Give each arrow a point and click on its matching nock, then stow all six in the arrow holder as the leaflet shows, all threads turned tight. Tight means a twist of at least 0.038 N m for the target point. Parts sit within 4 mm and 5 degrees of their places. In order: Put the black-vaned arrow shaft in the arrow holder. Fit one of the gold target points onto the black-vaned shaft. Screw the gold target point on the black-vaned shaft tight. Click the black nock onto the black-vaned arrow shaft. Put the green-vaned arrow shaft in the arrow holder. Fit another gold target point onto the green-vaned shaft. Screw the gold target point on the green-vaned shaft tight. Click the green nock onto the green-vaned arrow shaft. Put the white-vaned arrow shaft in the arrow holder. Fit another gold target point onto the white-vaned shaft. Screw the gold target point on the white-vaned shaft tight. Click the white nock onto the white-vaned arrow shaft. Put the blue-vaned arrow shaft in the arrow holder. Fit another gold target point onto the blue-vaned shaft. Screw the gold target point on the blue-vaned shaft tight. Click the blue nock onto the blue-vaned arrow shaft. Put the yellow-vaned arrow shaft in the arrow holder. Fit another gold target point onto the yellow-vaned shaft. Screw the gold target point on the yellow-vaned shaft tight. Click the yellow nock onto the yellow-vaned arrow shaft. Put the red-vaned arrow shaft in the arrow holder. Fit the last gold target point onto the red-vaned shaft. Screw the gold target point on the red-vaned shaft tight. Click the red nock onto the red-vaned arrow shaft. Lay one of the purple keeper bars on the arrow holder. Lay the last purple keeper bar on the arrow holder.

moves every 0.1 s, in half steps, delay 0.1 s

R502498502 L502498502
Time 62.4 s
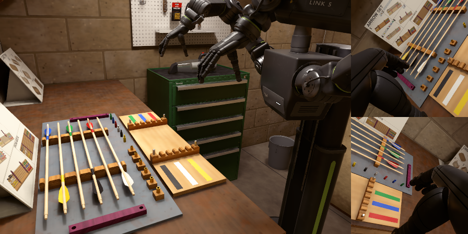C522 R499534508500600500400500493080t513490603i518589604m503590605r489590602l476588586e565491573 L529536408500600500600500507081t513510603i518411604m503410605r489410602l476412586e617506373

Rm500499500
Ri498500500m500484499r500491501l500498501
R502500502i496500500m500463488r500464495l502480506
Ri496500500m501453468r502446473l505455497
Ri497500500m502465463r502457456l506449473
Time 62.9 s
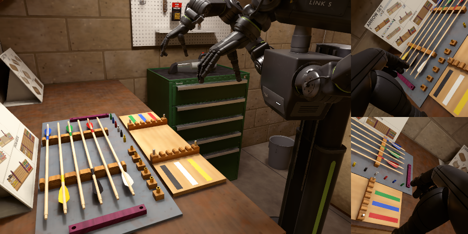C522 R499534508500600500400500493073t513490603i515589604m503562599r489565601l477575591e565491573 L529536408500600500600500507081t513510603i518411604m503410605r489410602l476412586e617506373

Rl503468461
Rm501496489l502490471
Rm500499494l501500488
Rr500500496l501500495
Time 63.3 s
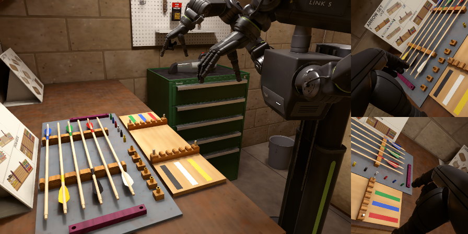C522 R499534508500600500400500493060t513489603i513589604m505537566r491533559l482533554e565491573 L529536408500600500600500507081t513510603i518411604m503410605r489410602l476412586e617506373

Rm500500497r500500498l500500498
Rr500500498l500500498 Li501500500r500509501l500502501
Rr500500499 Lm501500500r500536496l502520506
Rl500500499 Li502500500m502500500r502554473l505545497
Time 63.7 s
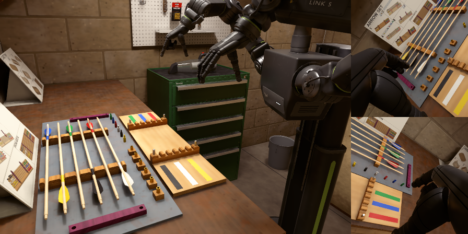C522 R499534508500600500400500493061t513489603i513589604m505537563r491533557l482533551e565491573 L529536408500600500600500507081t513510603i518411604m503410605r489412602l476413586e617506373

Rr500501499 Lr502544457l506551473
Lr502520462l503532461
Ll502510471
Ll500500486
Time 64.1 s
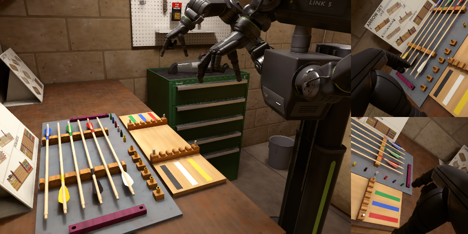C522 R499534508500600500400500493061t513489603i513589604m505537563r491534556l482533550e565491573 L529536408500600500600500507081t513510603i520411604m505410605r491467564l482468565e617506373

Lr500499496
R502494502 L502494502l500500497
R502480502e500482500 L502482502r500500498e498482500
R502462502e500464500 L502462502r500500499e498462500
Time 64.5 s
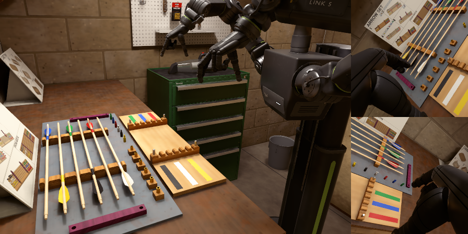C522 R499534508500600500400500493061t513489603i513589604m505537563r491534556l482533550e565491573 L529536408500600500600500507081t513511603i520411604m505410605r491466556l482467551e617506373

R503444504e500448500 L503444504e498446502
R503436504e500446500 L503434504e498440502
R503438504e500446500 L503436504e498442502
R502440502e498448498 L502440502e498444502
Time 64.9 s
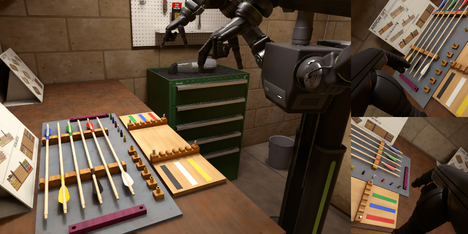C522 R499525508500600500400500493061t513489603i513589604m505537563r491534556l482533550e566484573 L529527408500600500600500507081t513511603i520411604m505410605r491466556l482467550e617499373

R502446502e498448498 L502446502e500446500
R502450502e498448500 L502450502e500448500
R502460502e498450500 L502460502e499452496
hold
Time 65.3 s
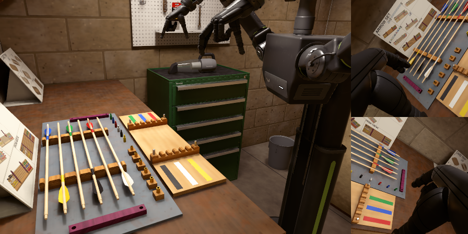C522 R499516508500600500400500493061t513489603i513589604m505537563r491534556l482533550e566475573 L529518408500600500600500507081t513511603i520411604m505410605r491466556l482467550e617490373

hold
hold
hold
B501500501
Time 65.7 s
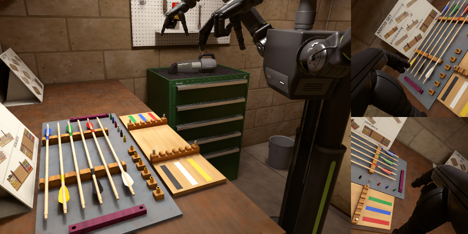C522 R499514508500600500400500493061t513489603i513589604m505537563r491534556l482533550e565471573 L529516408500600500600500507081t513511603i520411604m505410605r491466556l482467550e617486373

B507501510
B517504526
B528507543
B536509556
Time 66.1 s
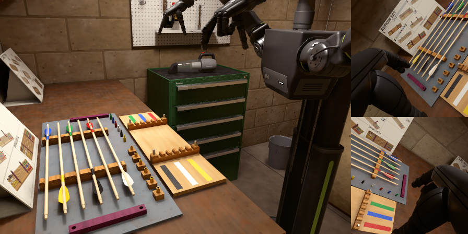C522 R495513501499600500401499488061t513489603i513589604m505537563r491534556l482533550e559471570 L530515403500600500599500512081t513511603i520411604m505410605r491466556l482467550e618486372

B542511565
B544512568
B543512566
B538510559
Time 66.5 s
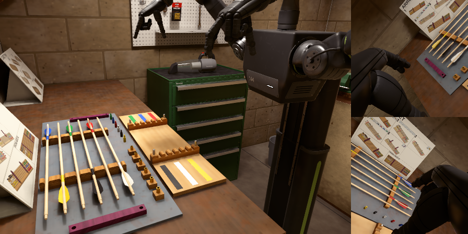C522 R479514472500600500404500472061t513489603i513589604m505537563r491534556l482533550e530471550 L529516382500600500596500528081t513511603i520411604m505410605r491466556l482467550e623486366

B531508548
B521505532
B509502515
hold
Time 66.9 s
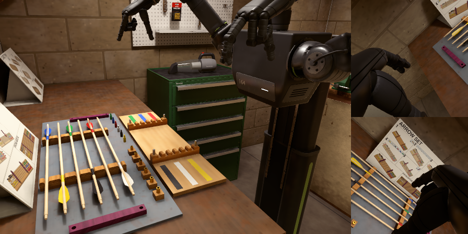C522 R470514444500600501409500458061t513489603i513589604m505537563r491534556l482533550e510471531 L534517362500600501591500542081t513511603i520411604m505410605r491466556l482467550e629487361

hold
hold
hold
hold
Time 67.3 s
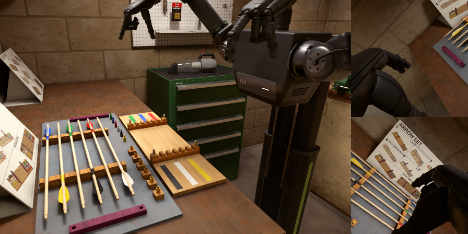C522 R472513446500600500409500458061t513489603i513589604m505537563r491534556l482533550e510471530 L535516364500600500591500542081t513511603i520411604m505410605r491466556l482467550e629486361

L500500498
L505498495503496504500
R505496507 L510498480507490507500
L512504457514482512500
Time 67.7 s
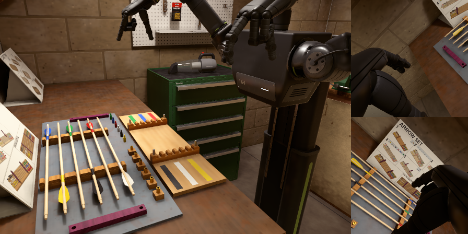C522 R471514445500600500409500458061t513489603i513589604m505537563r491534556l482533550e509471530 L534516362499600501590500543081t513511603i520411604m505410605r491466556l482467550e629486361

L513512430524476518500e522556477
L514526410531468523500e525576471
L511544396539462525500e522596465
L506568391545460524500e513618461
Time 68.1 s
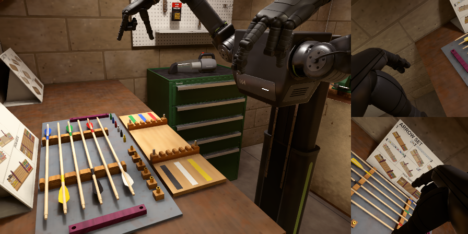C522 R471514446500600500409500458061t513489603i513589604m505537563r491534556l482533550e509471530 L536519351488598514583502556081t513511603i520411604m505410605r491466556l482467550e633495358

L491596396553460523500e494636458
L469626412559462519500e471648457
Re500500498 L436654439562466515500e442658462
L398672477561474509500e409658468
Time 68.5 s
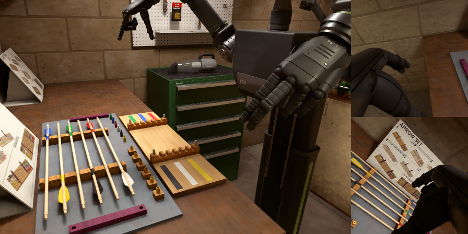C522 R471514445500600500409500458061t513489603i513589604m505537563r491534556l482533550e509471530 L534531336471589536570494571081t513511603i520411604m505410605r491466556l482467550e633517351

L358680527555484502500e372650477
L322674580548496493500e335630490
L297658632536506487500e310604507
L287632677521516484500e287568524
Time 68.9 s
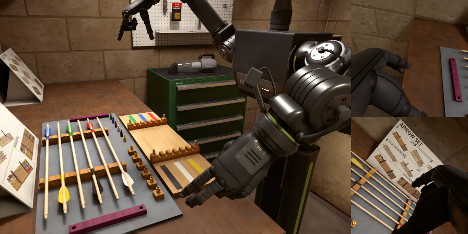C522 R471514445500600500409500458061t513489603i513589604m505537563r491534556l482533550e509471530 L510564339465570563562467571081t513511603i520411604m505410605r491466556l482467550e615542346

L289604711503524481500e280532544
L305576728483530483500e280498562
L328552730463536487500e289470580
L352530717446538494500e306446596
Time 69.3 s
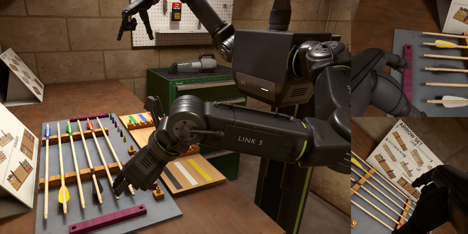C522 R471514445500600500409500458061t513489603i513589604m505537563r491534556l482533550e510471530 L479581367480569570567458561081t513511603i520411604m505410605r491466556l482467550e580551352

L376510694435538500500e325428608
L395492666428534505500e351416616
L412478637425530512500e381410614
L425466608428526516500e401414614
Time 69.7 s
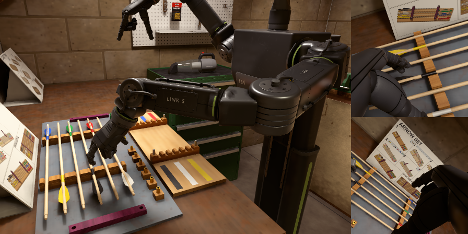C522 R471514446500600500409500458061t513489603i513589604m505537563r491534556l482533550e510471530 L455585403496591542580478556081t513511603i520411604m505410605r491466556l482467550e550541368

L438458583432524519500e428424601
L449452563441520519500e446436592
L460454546450516518500e463444576
L469462532462512515500e475460560
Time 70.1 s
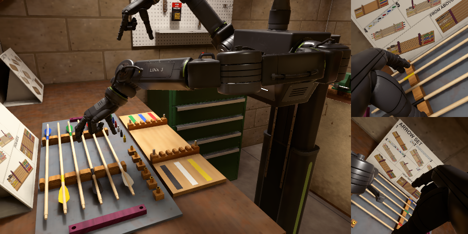C522 R471514446500600500409500458061t513489603i513589604m505537563r491534556l482533550e510471530 L445580415491599510587503548081t513511603i520411604m505410605r491466556l482467550e536527385

L481472520476506511500e487474539
hold
hold
hold
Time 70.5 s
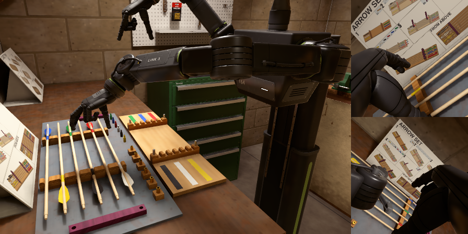C522 R471514446500600500409500458061t513489603i513589604m505537563r491534556l482533550e510471530 L440575419485599493589517542081t513511603i520411604m505410605r491466556l482467550e533522393

hold
hold
L504498501
L506498501
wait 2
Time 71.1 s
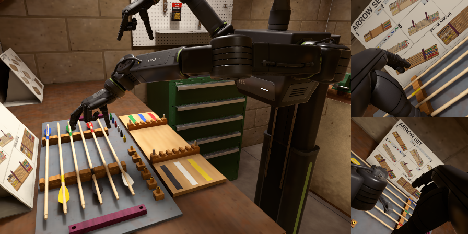C522 R471514446500600500409500458061t513489603i513589604m505537563r491534556l482533550e510471530 L440575419485599493589517542081t513511603i520411604m505410605r491466556l482467550e533521393

hold
R483532505498500502500t500502501i500498501 L504514499t500498501i500505501m500502500
R461566511499500504500t500507501i500493501 L504532499500502500500t500493501i500510501m500508500
R444594517497500505500t500512501i500489501 L504546499t500489501i500514501m500512500
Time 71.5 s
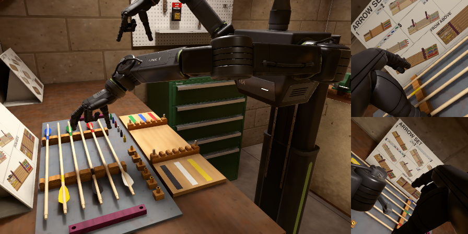C522 R469516446499600500409499458059t513490603i513588604m505537563r491534556l482533550e509471530 L440576419484599493589517542081t513509604i520414605m505412605r491466556l482467550e533522393

R439602520497500507500t500512501i500488501e450558516 L502550500t500488501i500512500m500512500
R439602520497500507500i500492499e448564514 L502550500t500488500i500511500m500512500
R441602519497500507500t500504499i500491499e446574514 L504550499t500489500i500511500m500512500
R441602519497500507500t500503498i500490499e451572511 L504550499498500502500t500489500i500511500m500512500
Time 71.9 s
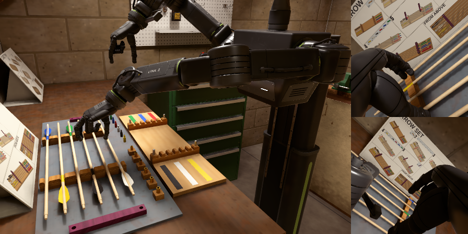C522 R458533449496600499409496458038t513504606i513573606m505537563r491534556l482533550e502480533 L440584419485599493589517542054t513495605i520430606m505427605r491466556l482467550e532526393

R440602517497500507500t500508499i500488500e453578511 L506548499t500489500i500512500m500512500
R440604517497500507500t500510500i500488500e457580508 L504532499t500490500i500511500m500512500
R438604518495500507500t500511500i500489500 L504516499500500500500t500490500i500506500m500505500
R438602518495500507500t500511500i500495500 Lt500494500i500504500m500505500
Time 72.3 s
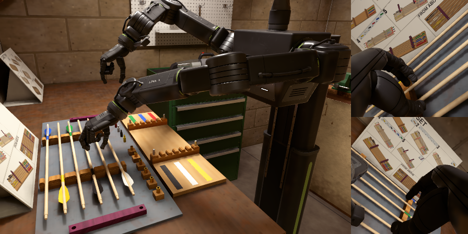C522 R448551452493600497410493458023t513512605i513559605m505536562r491534556l482533550e494492535 L440592419484598492589518541027t513482605i520444606m505442605r491466556l482467550e532531394

R440602517498500509500t500510500i500496500e470576504 Lt500496500m500504500
R440602517498500509500t500502499i500496499e471578497 Lt500497499i500503499m500502499
R438602518498500509500t501515496i503481494m500500498r500500498l500500498e474576493 Lt501487496i499507498m500506498r500500498l501500498
R438602518495500507500t500503500i500499500m500501500r501500500l501500500e479566488 Lt500498499i500501499m500501499r501500500l501500500
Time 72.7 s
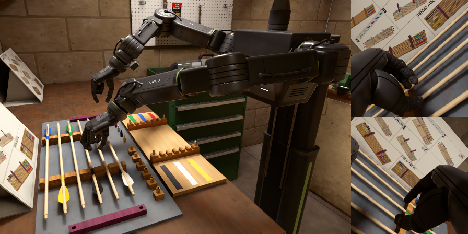C522 R437568455489599495410489458011t513521604i513553605m505536562r491534556l482533550e489504536 L440592419484598492589518541017t513476604i520448605m505446605r491466555l482467550e532531394

R438602518495500507500t501510498i501493498m500500499r500500499l500500499 Lt501492498i500503499m500505499r500500499l500500499
R438602518497500507500t502521492i503484492m500500498r500500498l500501498 Lt499505502i501496501m500498501r500500501l500500501
R442596517498500509500t499500501i499502501m500500501r500500501l500500501
R460568514t499492503i498512504l500500501
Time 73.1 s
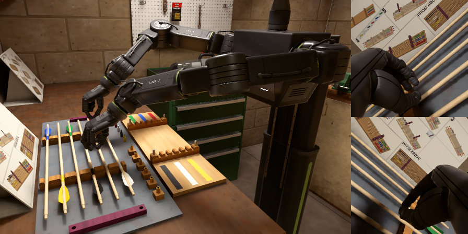C522 R426585458487599493411485458000t514534602i515541602m505537560r492534554l482533548e486515534 L440592419484598492589518541010t513471604i520449605m505448604r492466555l482467550e532531394

hold
hold
R502498500
hold
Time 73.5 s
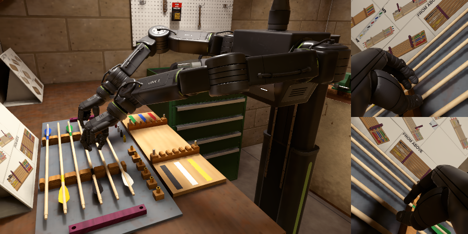C522 R421592460484598493411483458007t513526605i513553606m505537563r492534556l482533550e485521532 L440592419484598492589518541016t512475605i520447605m505447605r492466556l482467550e532531394

hold
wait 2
R506496497
hold
hold
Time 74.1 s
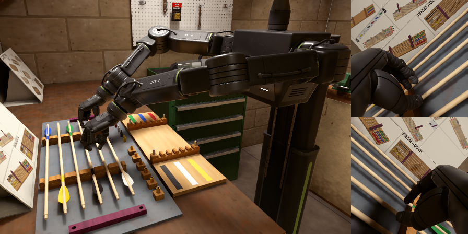C522 R422592459484598493411483458007t513525605i513553606m505537563r492534556l482533550e485521532 L440592419484598492589518541016t512475605i520447605m505446605r492466556l482467550e532531394

hold
hold
R489518494 L491520494
R477536488 L479538488
R473548487 L475550488e496554535
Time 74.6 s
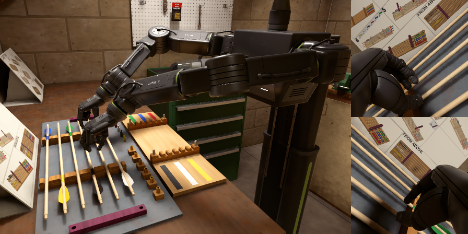C522 R421593459484598493411482458007t513525605i513553606m505537563r492534556l482533550e485522532 L440593418484598492589518541016t512475605i520447605m505446605r492466556l482467550e532532395

R480546490498502500500 L482548489e498558531
R489540494 L491544494e501554526
R500534498 L499536496e502544520
R502522500500500500500 L504524499
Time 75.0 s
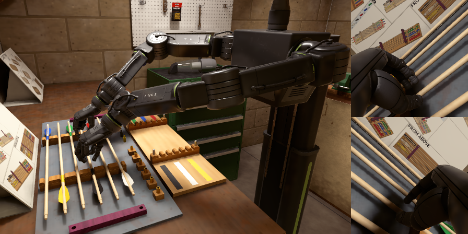C522 R417601457484598492411483459007t513525605i513553606m505537563r492534556l482533550e483527526 L436602417485599493589517541016t512475605i520447605m505446605r492466556l482467550e531540400

hold
hold
R504500499
hold
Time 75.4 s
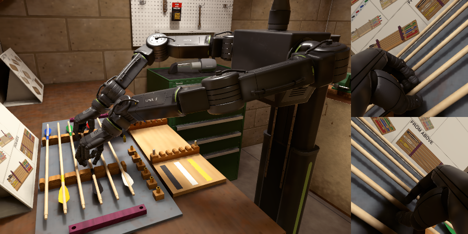C522 R417603457485599492411483458007t513525605i513553606m505537563r492534556l482533550e483529525 L436604417484598492589518541016t512475605i520447605m505446605r492466556l482467550e532543401

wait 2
Rt500504500i501496500 Lt500496500i500502500m500502500
Rt500506500i501494500 Lt500494500i500505500m500504500
Rt500506500i501494500 Lm500505500
Rt499506500i500494500 Lt500495500i500505500m500505500
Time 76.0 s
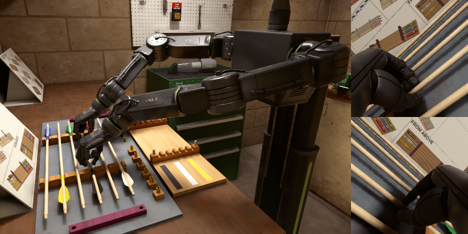C522 R417604457485599492411483458001t513529605i514549606m505537563r492534556l482533550e483529525 L436604417484598492589518541009t512471605i520450605m505449605r492466556l482467550e532543401

Rt499501499i500494499 Lt500499500i500505500m500505500
Rt500504498i500495498m500500499r500500499 Li499505500m500505500
Rt501505498i501496498m500500498r500500498l501500499 Lt501495498i499502499m500501499
Rm500500497l501500498 Lt501493498r500500498l500500499
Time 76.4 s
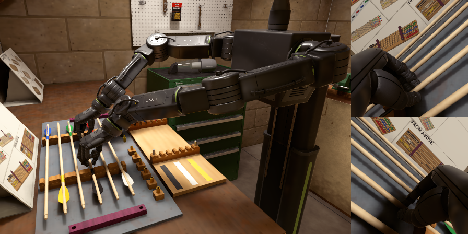C522 R417604457485599492411483458000t513529605i514546606m505537562r492534555l482533550e483529525 L436604417484598492589518541005t512472605i520454606m505454606r492466556l482467550e532543401

R504494499t500505499r500500498 L504496499t500494498l500500498
R504478499 L504478499t500495499r500500498
R506460499e500472502 L506458499r500499498l500499498e502494487
R513442506e503460514 L515440503
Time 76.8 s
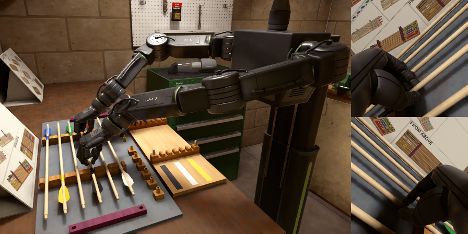C522 R417602457485599492411483458000t513530605i514547606m505537560r492534553l483533548e483529526 L436603417484598492589518541005t512470605i520452605m505452605r492466554l482467548e532543400

R529434511 L530434511
R553436525 L555436522
R580446536 L578444534e518464444
R602464546 L600462544e522466443
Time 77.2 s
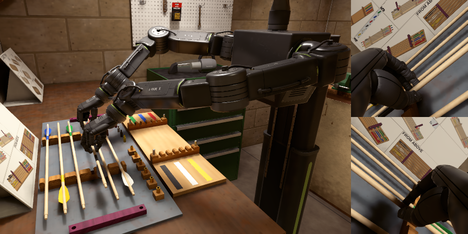C522 R422592460484598492411482458000t513530605i514547606m505537560r492534553l483533548e484522531 L441592419484598492589518541005t512469605i520452605m505452605r492465552l482466547e533539394

R616480551 L615480549e519472452
R620492553 L622492552e519470460
R620500555 L622498554e508452478
R620504553e538524580 L620506553e503434495
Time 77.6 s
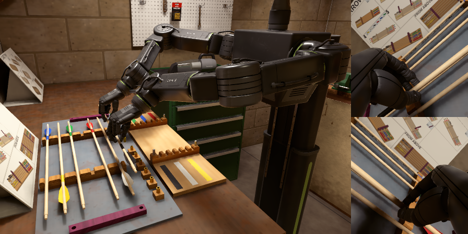C522 R438589467484598492411482459000t513530605i514547606m505537560r492534553l483533548e489519546 L457589426483598492589519541005t512469605i520452605m505452605r492465552l482466547e537534385

R618514551 L618518551e494430511
R605532547 L607536547e487436529
R589548540 L591552538e482448544
R560542525 L561544523e485468537
